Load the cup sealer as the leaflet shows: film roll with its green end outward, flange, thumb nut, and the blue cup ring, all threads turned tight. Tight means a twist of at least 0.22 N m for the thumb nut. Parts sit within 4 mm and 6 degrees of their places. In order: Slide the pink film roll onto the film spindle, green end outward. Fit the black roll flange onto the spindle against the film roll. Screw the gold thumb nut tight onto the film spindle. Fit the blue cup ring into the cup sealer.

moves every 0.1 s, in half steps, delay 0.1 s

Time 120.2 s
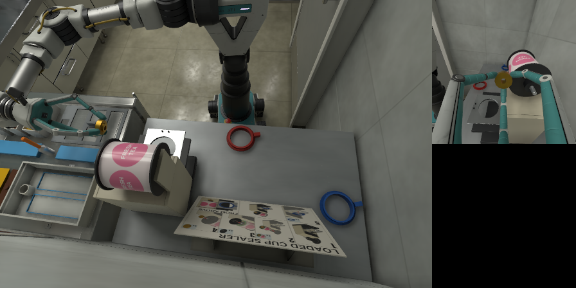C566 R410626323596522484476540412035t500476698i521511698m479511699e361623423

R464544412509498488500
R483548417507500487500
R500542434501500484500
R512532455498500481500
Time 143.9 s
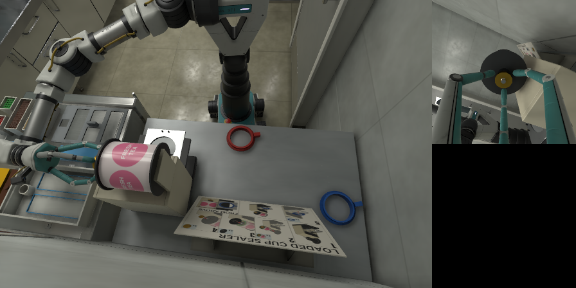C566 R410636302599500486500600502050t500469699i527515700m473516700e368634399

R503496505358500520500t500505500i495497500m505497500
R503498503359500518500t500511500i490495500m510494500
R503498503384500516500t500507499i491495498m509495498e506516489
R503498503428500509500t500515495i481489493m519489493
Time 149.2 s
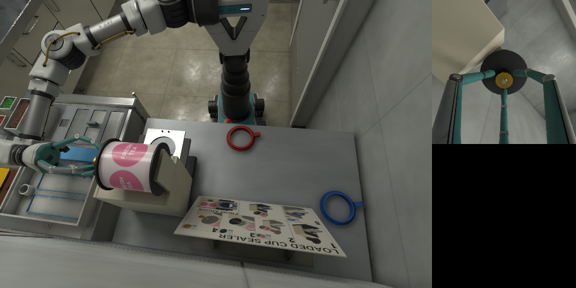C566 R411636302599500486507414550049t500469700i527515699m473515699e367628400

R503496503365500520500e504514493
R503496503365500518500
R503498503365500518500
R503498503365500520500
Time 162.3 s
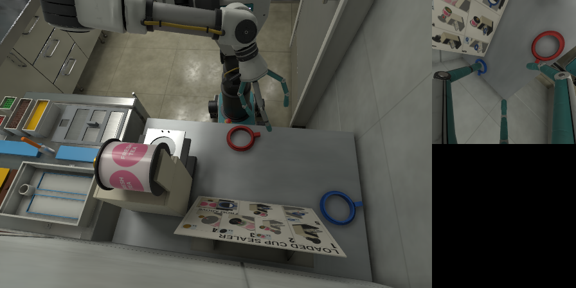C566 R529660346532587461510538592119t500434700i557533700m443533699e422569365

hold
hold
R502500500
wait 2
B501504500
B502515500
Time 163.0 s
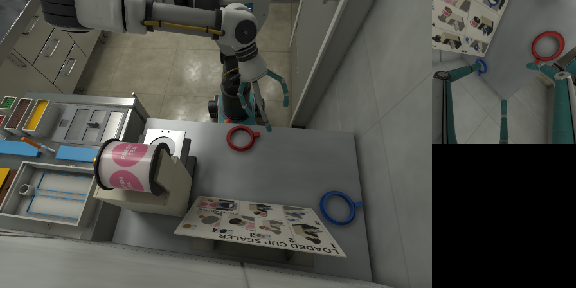C566 R528660346532586461510538592119t500434700i557533700m443533699e422569365

B505530500
R512500501 B507544500
B508554500
B509558501
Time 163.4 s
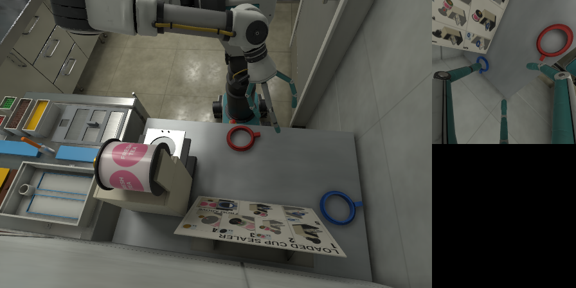C566 R538660344533586461510538592119t500434700i557533700m443533699e434568362

B509556501
B508548500
B506536500
B504521500
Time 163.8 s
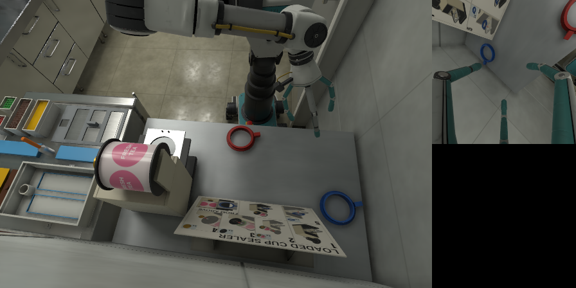C566 R567660339531587461509538592119t500434700i557533700m443533699e460569358

hold
hold
hold
hold
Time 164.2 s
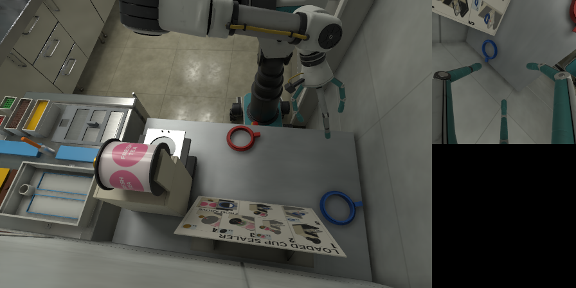C566 R567660339532586461509538592119t500434700i557533700m443533699e459569358

hold
hold
hold
hold
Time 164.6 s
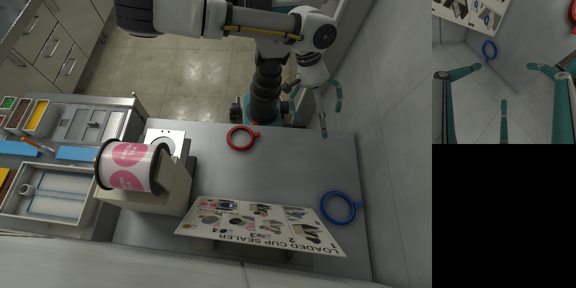C566 R567660339532586461509538592119t500434700i557533700m443533699e461569357

hold
R502498502
hold
hold
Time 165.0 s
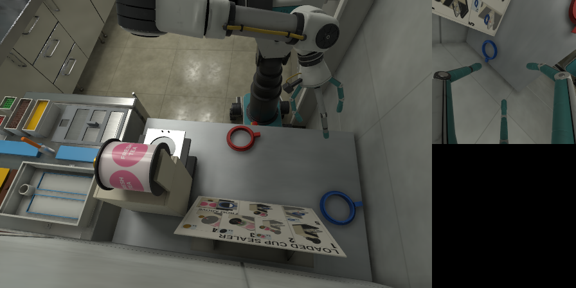C566 R568660339532587461509538592119t500434700i557533700m443533699e461569357

R505502497500496502500
R507508487501492504500
R512520472502482509500
R517528459502474511500
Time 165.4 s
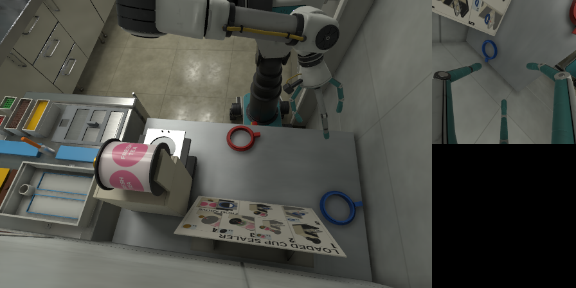C566 R568660338532587462507538592119t500434700i557533700m443533699e461569357

R524538448503466515500
R526542438502460517500
R529546433504456517500
R530548431504456517500
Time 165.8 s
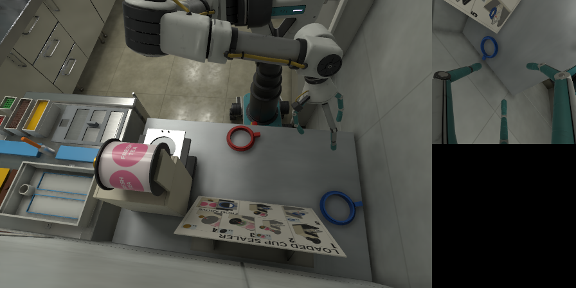C566 R571666330531590469488536593119t500434700i557533700m443533699e463577351

R530548431502456517500
R529548433502456519500
R529548433502454519500e547554465
R531548433502454519500
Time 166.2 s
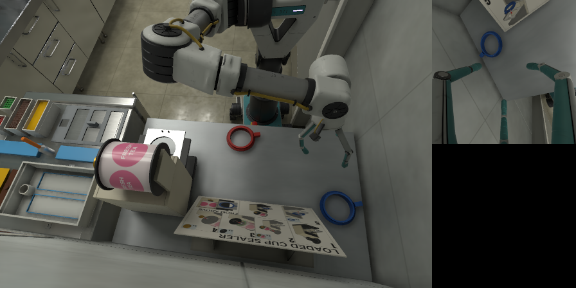C566 R576675319528594480461530587119t500434700i557533700m443533699e469588343

R532548431502456519500
R531548433502456517500
R531548433502456517500
R529548433502456519500
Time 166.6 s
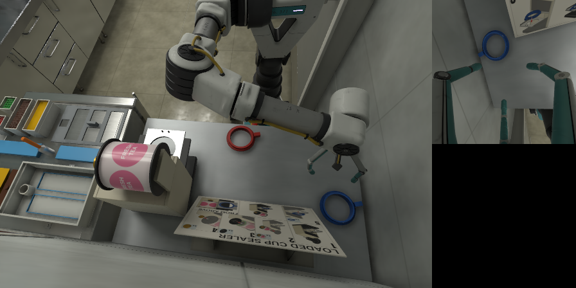C566 R580684307521597488437523574119t500434700i557533700m443533699e480597338

R531546433502456519500
R531548433502456519500
R531548433502456519500
R531550433502456519500
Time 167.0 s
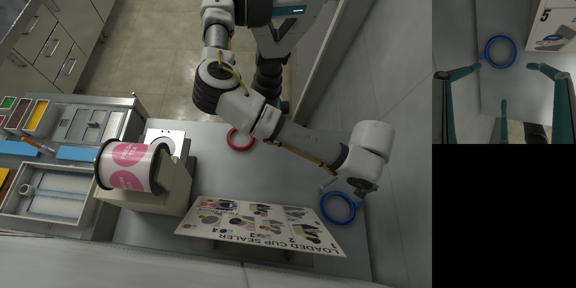C566 R584692296513599496418513555119t500434700i557533700m443533699e494606334

R530548439500458516500
R526546448501462515500
R519542461500472510500
R514538474498482508500
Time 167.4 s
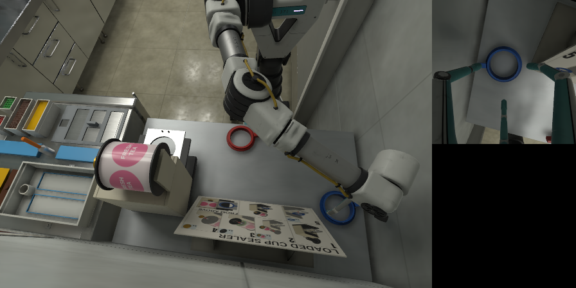C566 R589702285503600500405502531119t500434700i557533700m443533699e515617335

R507528487499490504500
R505518495
hold
hold
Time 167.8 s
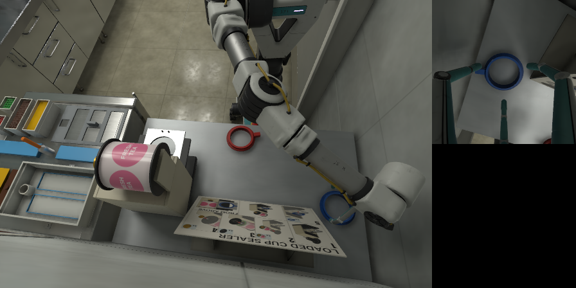C566 R590706282500600501403500525119t500434700i557533700m443533699e519620335

hold
hold
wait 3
R499498504
hold
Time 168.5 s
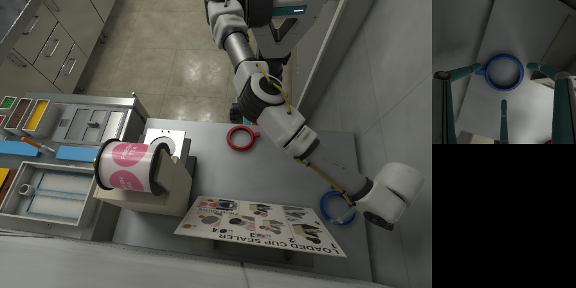C566 R590707282500600500403500525119t500434700i557533700m443533699e519620335

hold
R500498502
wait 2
R502502502
R502508502
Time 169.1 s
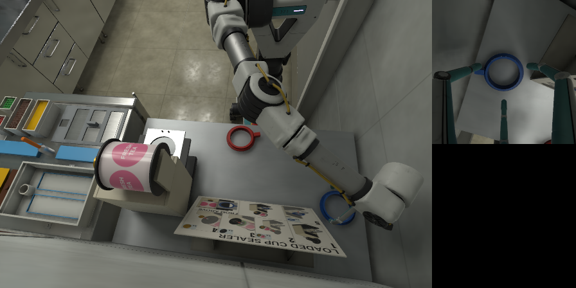C566 R590707282500600500403500525119t500434700i557533700m443533699e519620335

R502518502
R502526502
R502532502498500502500
R502534502
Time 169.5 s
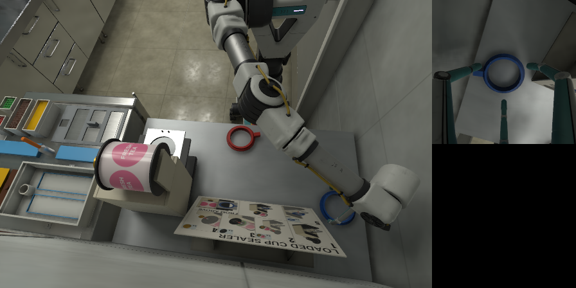C566 R590711282500600500403500525119t500434700i557533700m443533699e519623335

R502528502
R502520502
hold
hold
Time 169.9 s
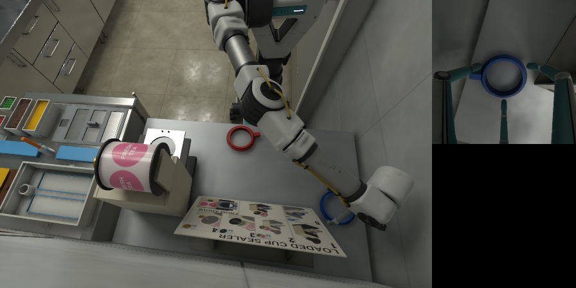C566 R590715282500600499403500525119t500434700i557533700m443533699e520625336

hold
Rt500505500i496497500m505497500
Rt500511500i491495500m510494500
Rt500512500i490494500m511494500
Rt500505500i491495500m505497500
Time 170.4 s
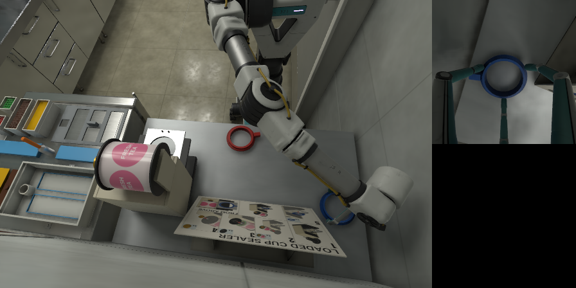C566 R590715282500600499403500525101t500443700i549528700m451529699e520625336

R500498502t500499500i500500499m499500500
Rt500507500i493496500m509494500
Rt500514499i485491499m518489499
Rt500520498i478487498m524486497
R502496502
R502492502i478487498
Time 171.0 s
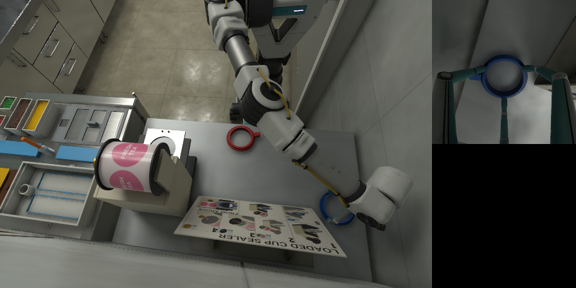C566 R590715282500600499403500525098t500445699i547528699m452529699e520625336

R502484502t500517499m522484498
R501474504
R499468504
R501464504
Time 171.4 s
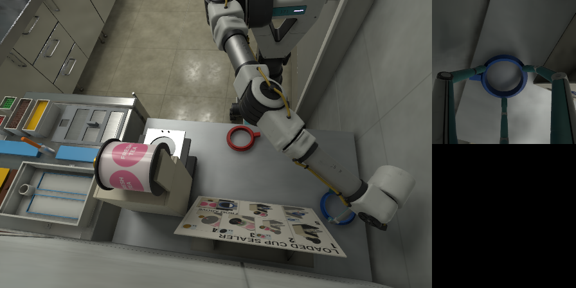C566 R590713282500600499403500525097t500446699i547527699m452529700e520624336

R502468502
R502474502
hold
R502490502
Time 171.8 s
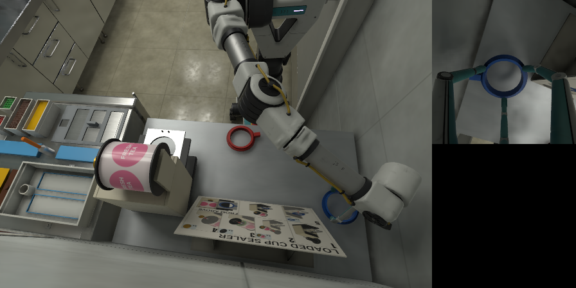C566 R590708282500600499403500525097t500446699i547528699m452529700e519621335

hold
R502496502
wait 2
R490494506498498500500
R477490513496496501500
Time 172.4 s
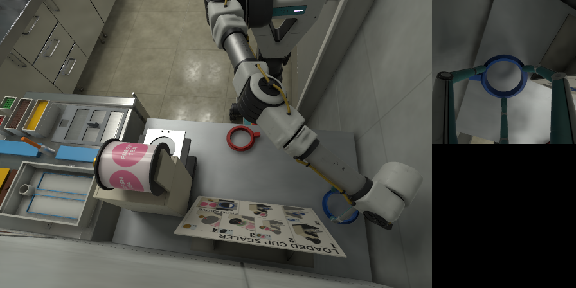C566 R590708282500600499403500525097t500446699i547528699m452529700e519621335

R452482524491490502500
R429476536489486504500
R406470547485480505500e379436494
R391466556483478504500e369430502
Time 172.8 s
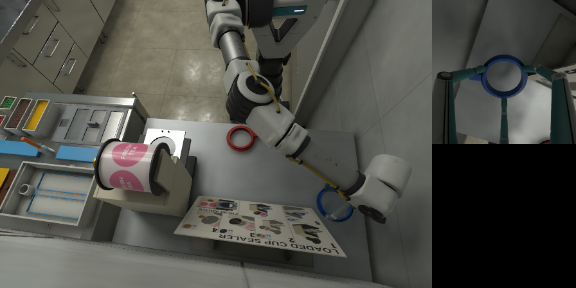C566 R581706285498600494402500519097t500446699i547527699m452529700e503613333

R382464560481476504500e364426513
R380462562480476506500
R380462562482474506500
R380464562482474506500
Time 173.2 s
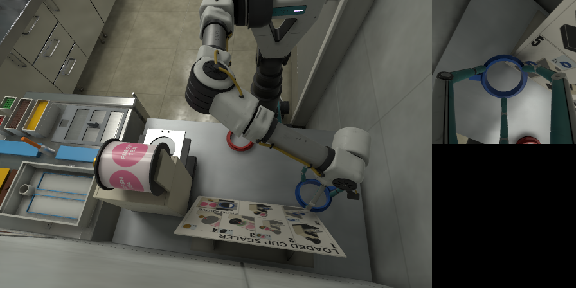C566 R561700294498598481400499506097t500446699i547527699m452529700e480600337

R380464562482474506500i479488498m522483497
R380464562480476506500
R380462562480476508500e379456566
R380464560480476508500e375464575
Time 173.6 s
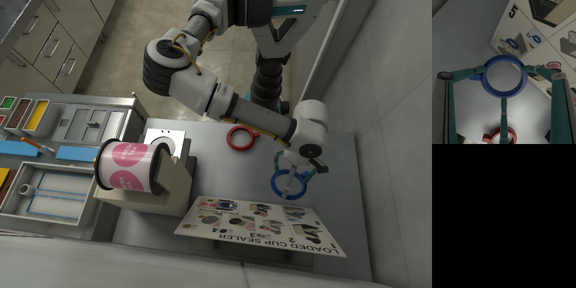C566 R541694303499595469401496491097t500445699i546528699m451528699e458591346

R380464560480474506500e374474587
R378464559482474506500m523485498e367486600
R378462559484474507500e364500614
R379464557486476509500e366512624
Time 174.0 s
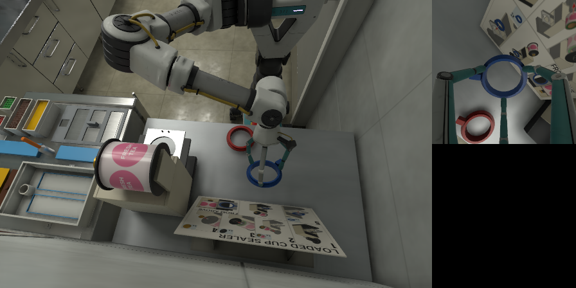C566 R520688312501591458403491477097t500445699i546528699m451528700e436588362

R381462556494474511500e369524637
R382462554501474513500e380538644
R383460550513472515500i480486498m523485497
R383462548519470516500e412572632
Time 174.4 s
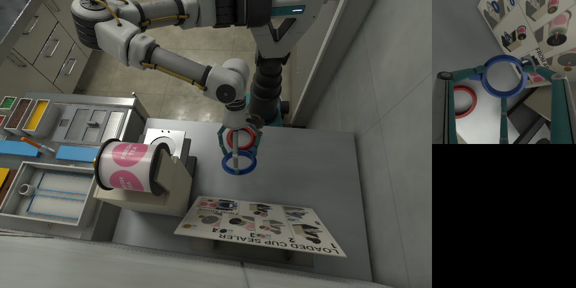C566 R499682321503589455409484463097t500445699i546528699m451528700e415593386

R383462548525470518500e426578621
R383462548525470518500
R381462546524470520500
R382464544522470519500
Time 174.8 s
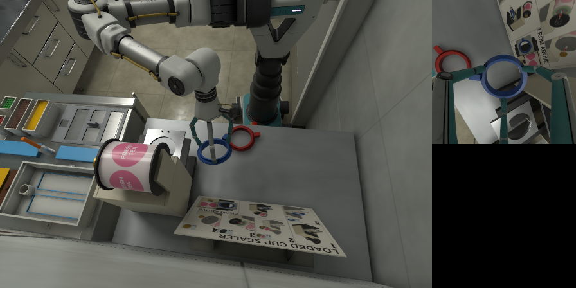C566 R479676329501594467418482445097t500445699i546527700m451528700e404605405

R379470539519470516500
R374476534515470514500
R371482527510470512500
R372488521506472510500
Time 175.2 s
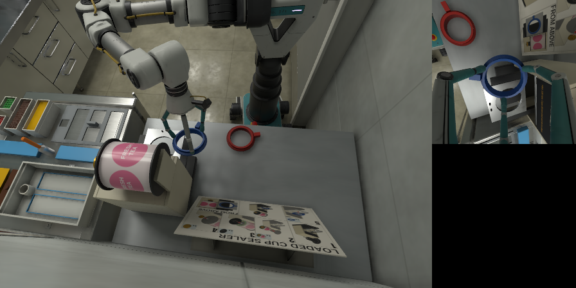C566 R460672336498597476430482431097t500445699i547527700m451528700e401614416

R384496513507476508500
R404502508507480508500
R433510496507484506500
R460516487507490504500
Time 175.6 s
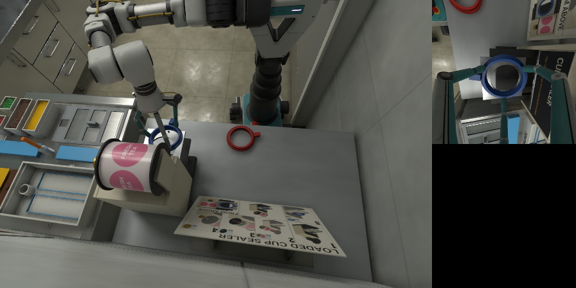C566 R440672338498598479442482421097t500445699i547527700m451528700e399624428

R481520484510494502500
R492520482508496502500
R499516485506498501500
R502510490504500501500
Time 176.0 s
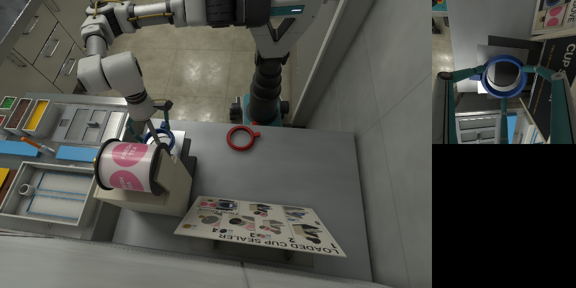C566 R434675336498599484446485417097t500445699i547527700m451528700e399623426

hold
hold
hold
R502496502
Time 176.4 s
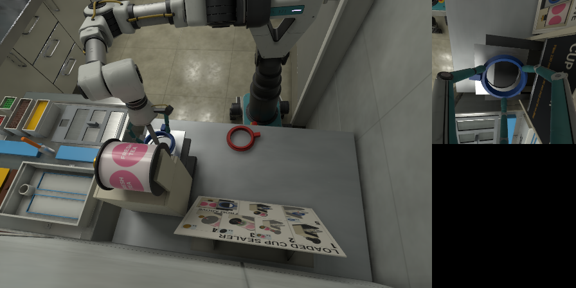C566 R434677335497599486446487417097t500445699i547527700m451528700e400622424

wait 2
R502500500500498500500
R504504501500496500500
R504510499498492500500
R504514499498492500500
R504516499
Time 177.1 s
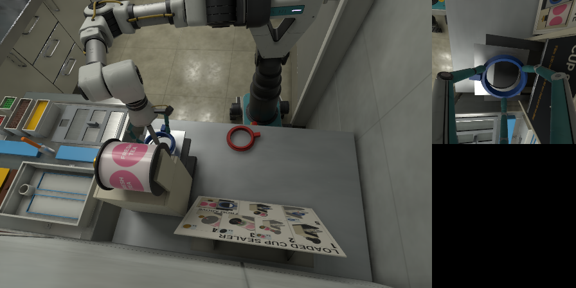C566 R434678335498599486448487416097t500445699i547527700m451528700e400622425

R502514500500496500500
R503510503t499517499i481487498m524485497
R503506507504498501500
R503504507508500500500
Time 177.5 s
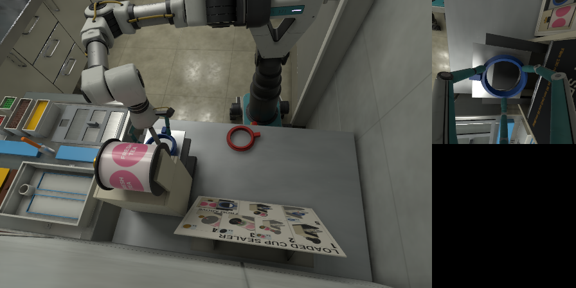C566 R434681334499599485451487414097t500445699i547527700m452528700e400623425

R502504502513500499500
R503506497515500497500
R501508494517500498500
R501508494515500499500
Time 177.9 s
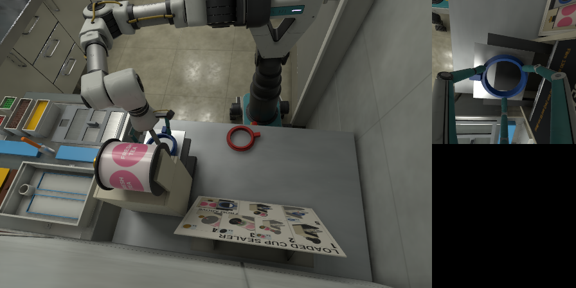C566 R434683335500600493451493413097t500445699i547527700m452529699e400620421

R501508496511500498500
R500506498
R502504500502500500500
Rt499517499i480489498m523483497
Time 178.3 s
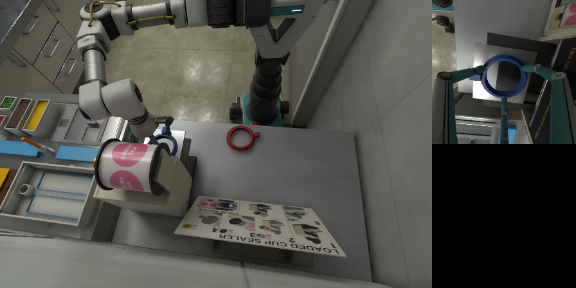C566 R434685334500600499451499413097t500445699i547527700m452529699e400618418

R502500500
Rt499517499m522484497
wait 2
Rt499509500i490494500m511492500
Rt500501500i500500501m500500501
Rt500499500i501500500m499500500
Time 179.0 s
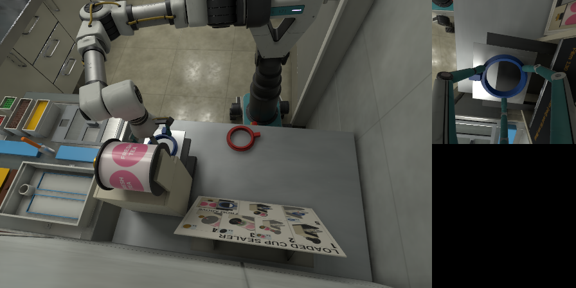C566 R434685334500600499451499413101t500443699i549528700m450529700e400618417

Rt500499500i501501500m499501500
Rt500498500i501501500m499501500
Rt500498500i502501500m498501500
Rt500494500i505503500m494503500
Rt500496500m495502500
Rm498501500
hold
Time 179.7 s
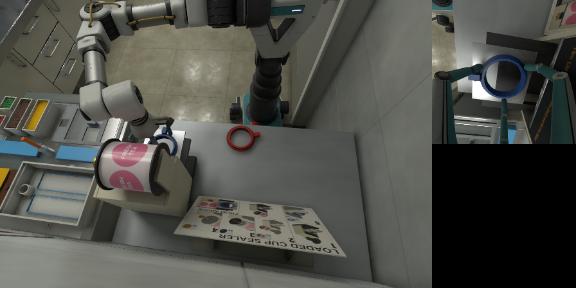C566 R434685334500600499451499413113t500438699i554531700m445532700e400618417

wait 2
R503494503
R503490503496500499500
R505480505492502500500
R506470510487504503500
R511454515483504504500
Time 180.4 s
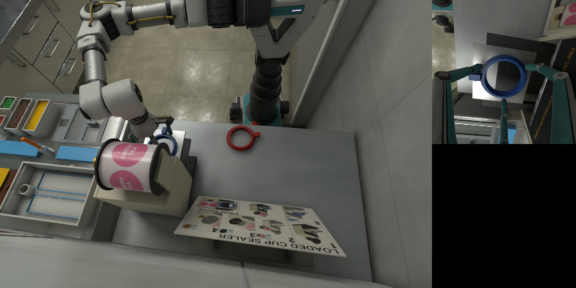C566 R434684334500600497451498413113t500438699i554531700m445532700e400618418

R520440521478506507500
R531428527476506509500
R542418532475508511500
R550412534477508511500
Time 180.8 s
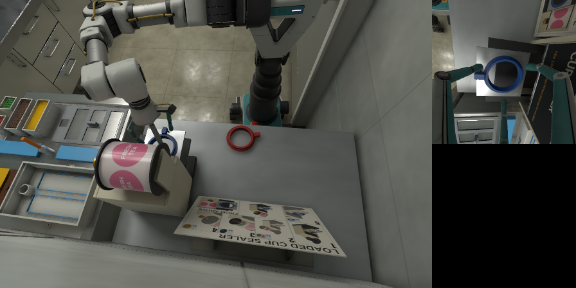C566 R437675336496599485448486416113t500438699i554531700m445532700e400621424

R554410534477508511500
R553410536477508511500
R555410537477508513500
R551414536479508512500
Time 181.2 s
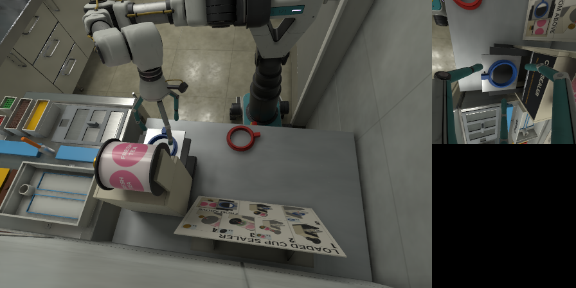C566 R444661340489595472446470421113t500438699i554531700m445532700e400620425

R548424531481508510500
R540438525486506509500
R529456519489504506500
R518472512
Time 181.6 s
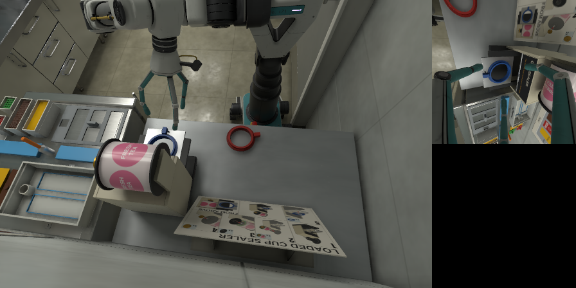C566 R452646345480590461445457429113t500438699i554531700m445532700e400614421

hold
hold
hold
hold
hold
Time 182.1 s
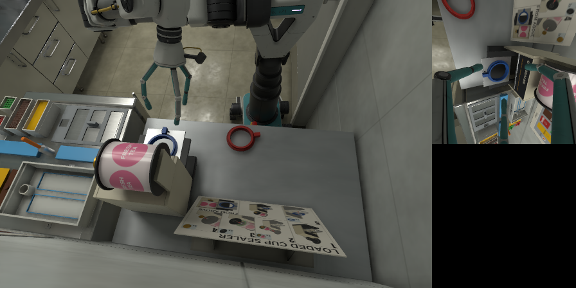C566 R454644346480589459445455430113t500438699i554531700m445532700e400613421

hold
hold
hold
hold
R503496503500500502500
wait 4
